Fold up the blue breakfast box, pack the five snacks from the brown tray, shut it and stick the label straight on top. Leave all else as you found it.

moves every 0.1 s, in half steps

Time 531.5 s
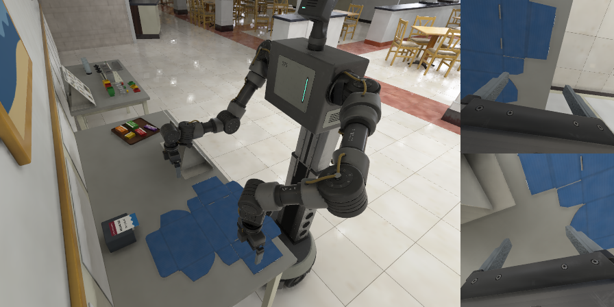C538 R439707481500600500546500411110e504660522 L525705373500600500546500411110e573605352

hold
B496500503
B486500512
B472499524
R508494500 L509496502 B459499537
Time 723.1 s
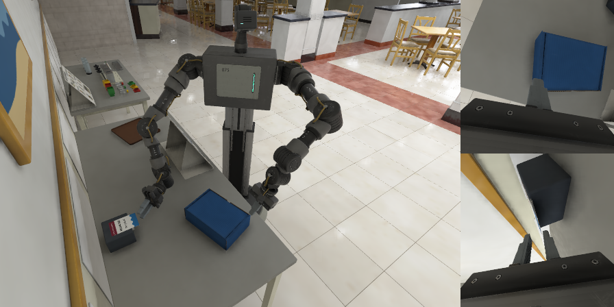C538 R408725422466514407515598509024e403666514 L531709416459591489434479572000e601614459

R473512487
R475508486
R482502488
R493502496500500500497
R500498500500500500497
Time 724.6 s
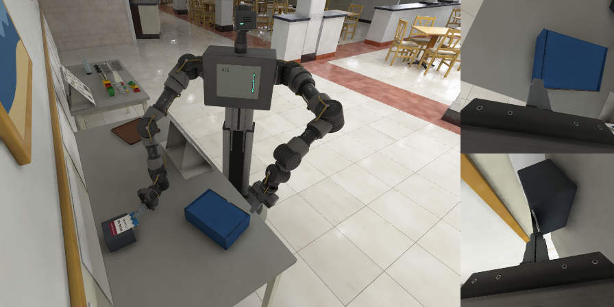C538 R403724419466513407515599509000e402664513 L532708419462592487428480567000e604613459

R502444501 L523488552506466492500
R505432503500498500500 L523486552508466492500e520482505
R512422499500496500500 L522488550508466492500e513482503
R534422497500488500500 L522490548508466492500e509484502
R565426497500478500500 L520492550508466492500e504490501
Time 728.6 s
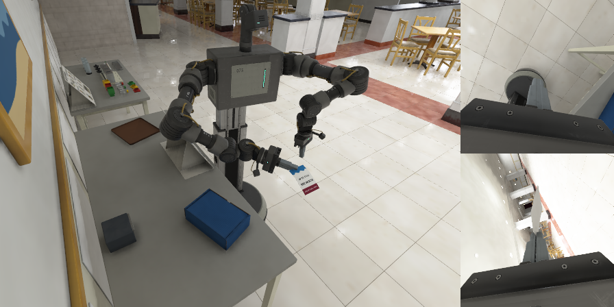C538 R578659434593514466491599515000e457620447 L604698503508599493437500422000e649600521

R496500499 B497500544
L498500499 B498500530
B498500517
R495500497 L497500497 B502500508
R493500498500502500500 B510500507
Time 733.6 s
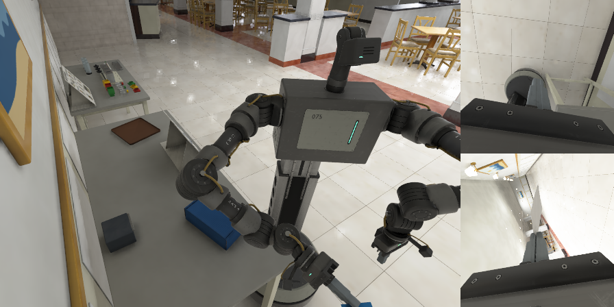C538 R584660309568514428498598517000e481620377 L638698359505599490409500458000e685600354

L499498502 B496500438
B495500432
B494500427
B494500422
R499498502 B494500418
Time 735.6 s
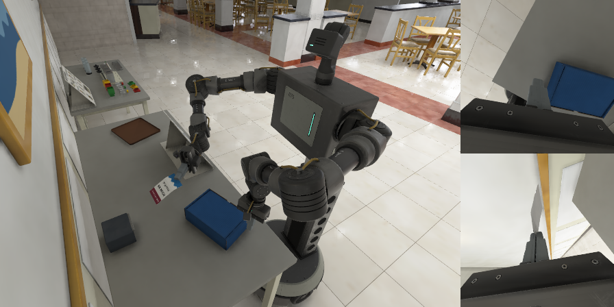C538 R457659414469514406514599510000e468620536 L527698390494599491420500559000e545600346

L503500497 B497499469
B498499477
R501500496 B498499486
R501500496 L501500498
hold
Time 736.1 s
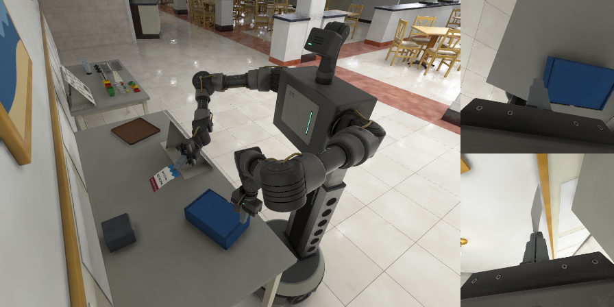C538 R453659427461514409515599508000e473620546 L521698397493599492425501566000e537600351

hold
hold
hold
hold
R530534510500492500500 B500500500
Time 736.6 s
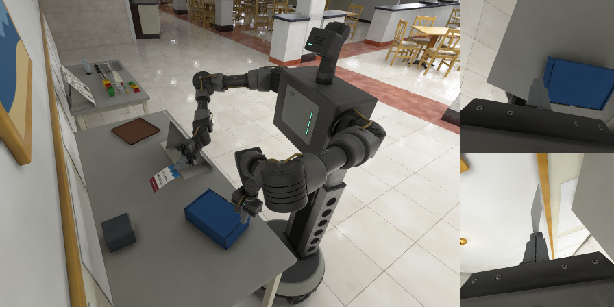C538 R454659427461514409515599508000e473620546 L521698397493599492425500566000e537600351

R559568519500486500500
R577592524500480500500e516566514
R578590526500480500500e522572519
R578590526500480500500e527576524
R580590526500480500500 L497500505
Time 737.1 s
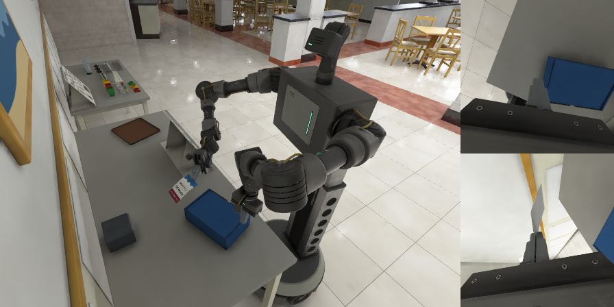C538 R470679432475514404514598511000e478635550 L521698397493599492425500566000e537600351

R579588524498480501500 L474504528
R579590524500480500500 L449508556500498500500
R575588525500480500500e533564514 L433510574
R571584526500482500500 L430510577500498500500
R565578524499484498500 L432510577
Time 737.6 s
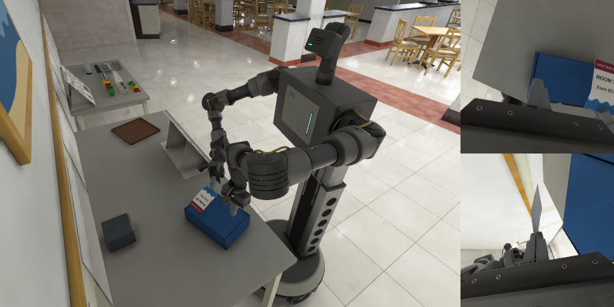C538 R489700438491514401512599513000e485651554 L510700409494599492424501565000e528602364

R555566518500486500500 L433510574
R536558509500490500500 L433510574501498502500
R518552505 L433512572e468508586
R507546504501498498500 L441516566
R507544509505500496500 L452524553500498500500
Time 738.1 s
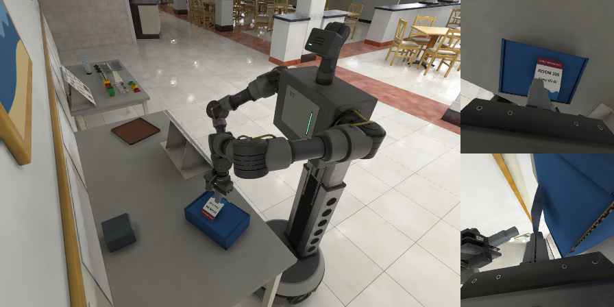C538 R497715441498514401511598513000e491660552 L494703427493599492424500565000e520605384

R507542509509500493500e519522507 L472536533
R508542508511500493500 L487546514
R505528505 L497552503
L500550500
L500534500
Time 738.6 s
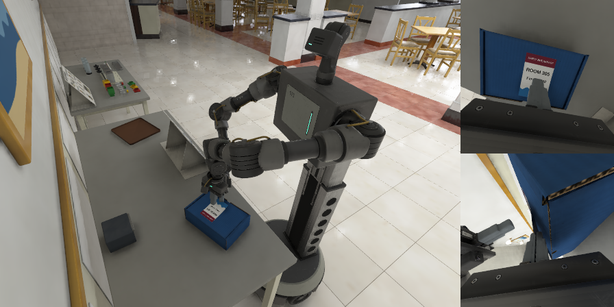C538 R499722442498519402515597518000e493663553 L490713432494599492423501564000e518614391

R500500500
hold
hold
hold
L499500498
hold
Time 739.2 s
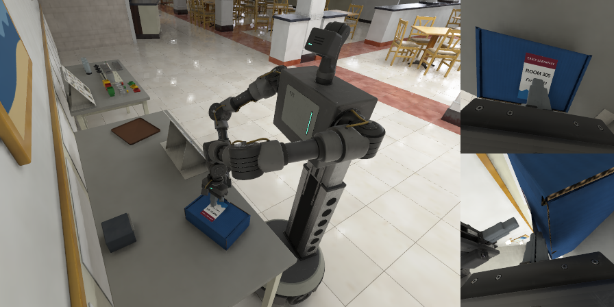C538 R499722442498519402515597519000e493663553 L490715432494599492423500564000e518615391

L499500498
hold
hold
L500516500
L501534502
L501546504
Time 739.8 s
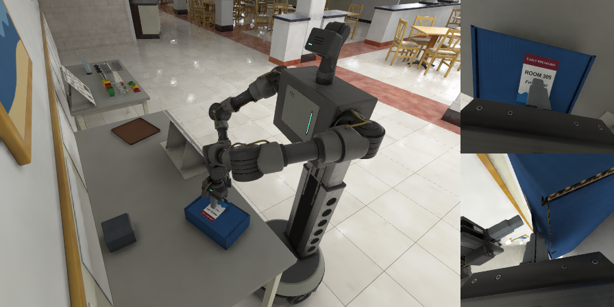C538 R499722442498519402515597519000e493663553 L490718432494599492423500564000e519618392

L499544504
L501538502
L501530502
L499518498
hold
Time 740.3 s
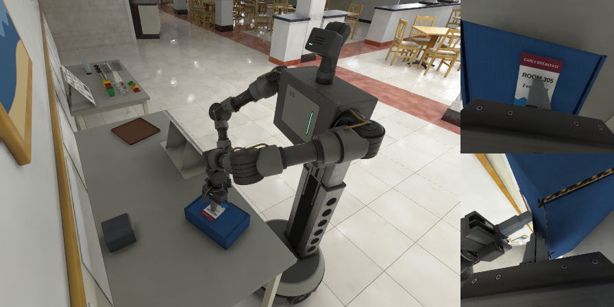C538 R499723443499520402516597519000e493663553 L489725432494599492423500564000e519623394

hold
hold
hold
R502494499498500501510
R502492499498500501507
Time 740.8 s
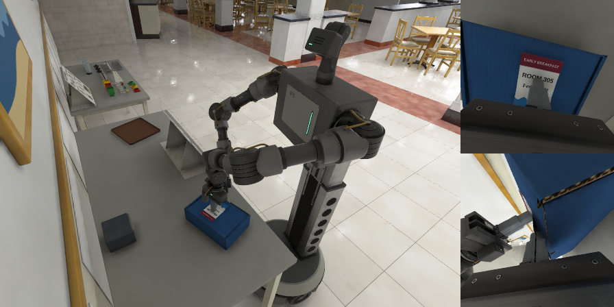C538 R499723443499520402516597520000e493663553 L489725432494599492423500564000e519623394

R502488499496500501510
R502486499497500503500
R504492505
R513492525
R522494548 L499506498
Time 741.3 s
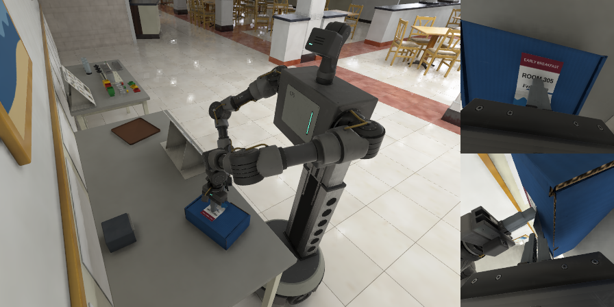C538 R499721444498519402515597519005e493662555 L489725432494599492423500564000e519623394

R523494560 L501486498
R522492558500500500511 L505468503
R522484556 L525466530
R526478557500500500507e517482562 L549484559e493492529
R525472562e520480565 L545508552
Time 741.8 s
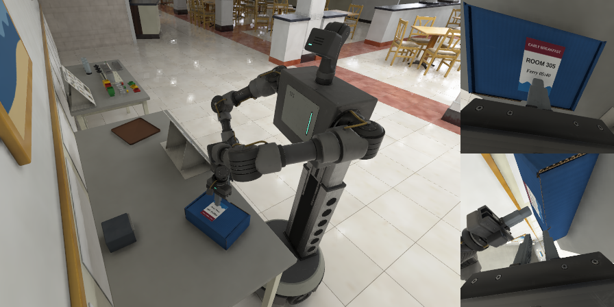C538 R506717459498520402515597519023e496659568 L495721439493599492423500564000e518620396

R524472564498500499507 L521524525
R521470561 L503532503500500500500
R519472555500498500500 L498532499
R513480534 L499520496
R508492514
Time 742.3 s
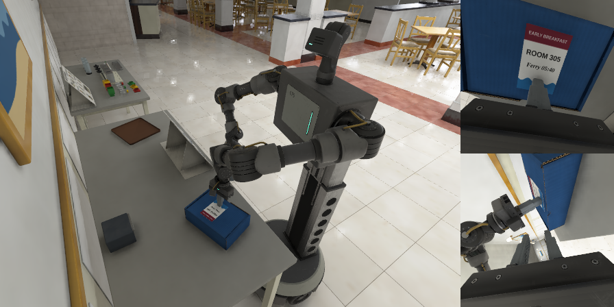C538 R510711472498519402515597519030e500652582 L496726441493599492423500564000e519624398

R501500502
L501506498
L501490498
L496474495
L476472471
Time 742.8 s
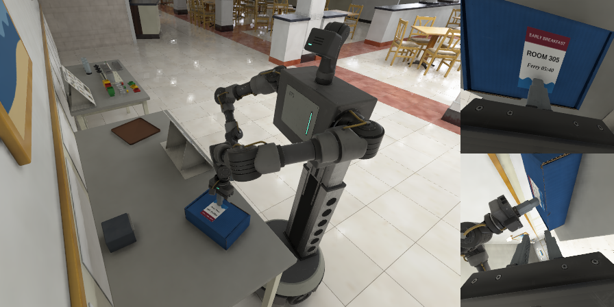C538 R510711472499519402515597519030e500652582 L496723440493599492423500564000e518623398

L456486444
L439496423
L441502427
L460508453
L484516480
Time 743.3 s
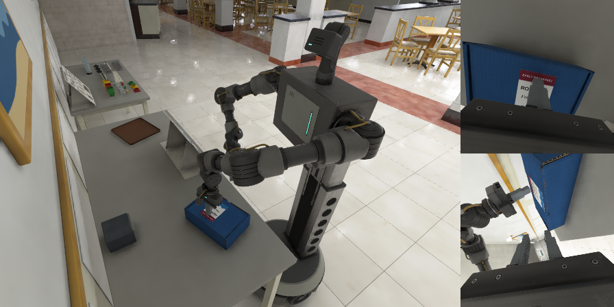C538 R510711472499519402515597519030e500652582 L484723426494599492423500564000e519620391

L499520498
L501522502
L501516502
hold
hold
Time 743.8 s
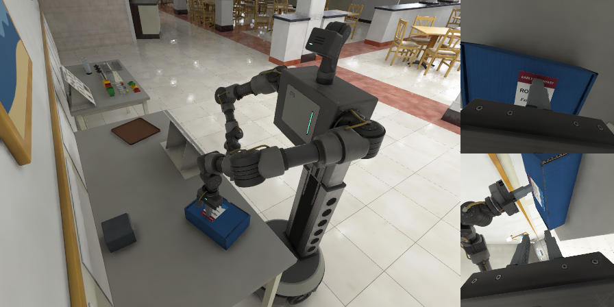C538 R510711472499519402515597519030e500652582 L484725426493599492423500564000e519623391

hold
hold
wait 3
R496500499
hold
hold
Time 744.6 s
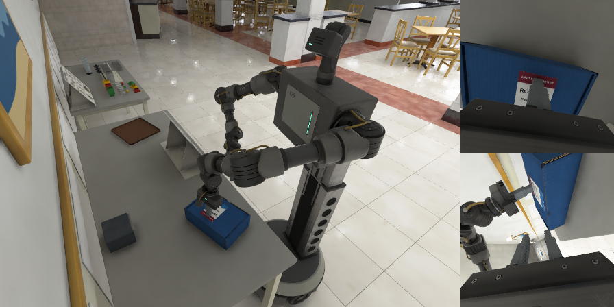C538 R510711472499519402515597519030e500652582 L484725426493599492423500564000e519623391

hold
L505484505500500500510
L511460511e496464495
L516438512
R502500499 L524432510500500500519
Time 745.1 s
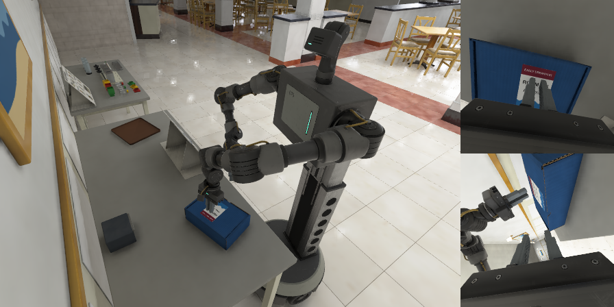C538 R510711472499519402515597519030e500652582 L486717428493599492423500564017e519617390

L532434504
L539434498500500500510
L547438491
L555438487499500498511
L558436486e510444470
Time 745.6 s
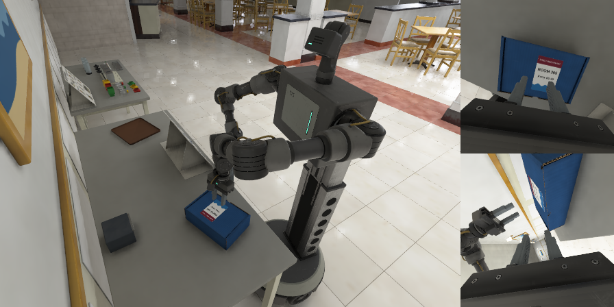C538 R510711472499519402515597519030e500652582 L496703427493599492423500564040e520606382

L557442488e509430481
L537462492e507446488
L515482496e503474497
Le501498496
hold
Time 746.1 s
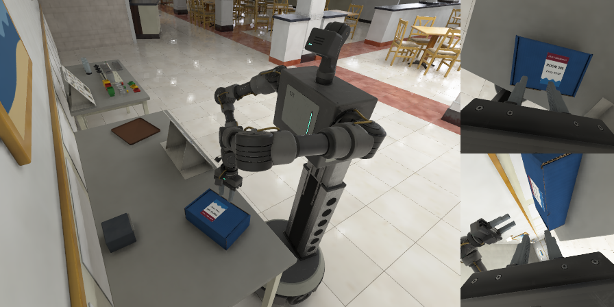C538 R510711472499519402515597519030e500652582 L503695425493599492423500564040e522597379

L500502500
hold
hold
hold
hold
hold
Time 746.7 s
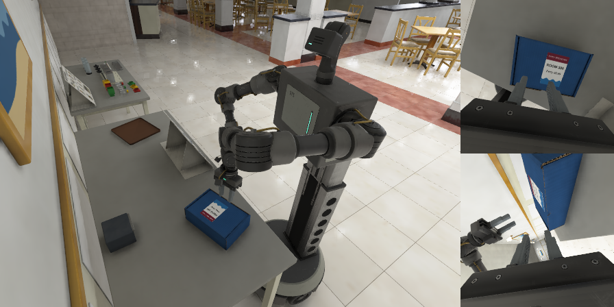C538 R510711472499519402515597519030e500652582 L504695425493599492423500564040e522597380

hold
hold
hold
hold
hold
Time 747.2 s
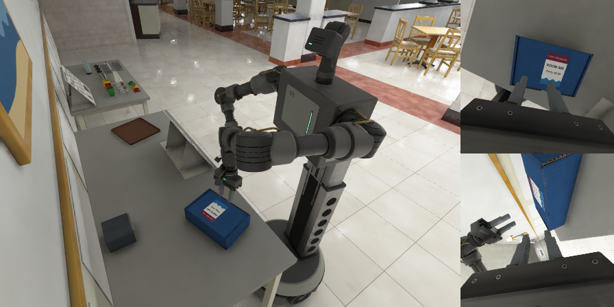C538 R510711472499519402515597519030e500652582 L504695425493599492423500564040e522597380

hold
hold
hold
hold
hold
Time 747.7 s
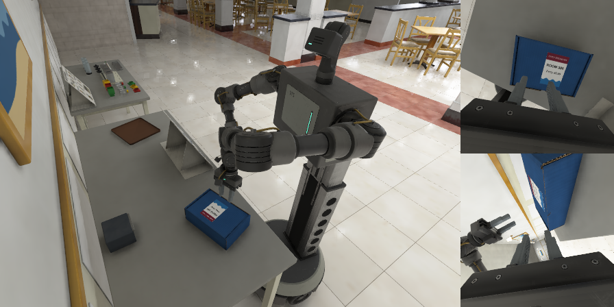C538 R510711472499519402515597519030e500652582 L503695425493599492423500564040e522597380

done
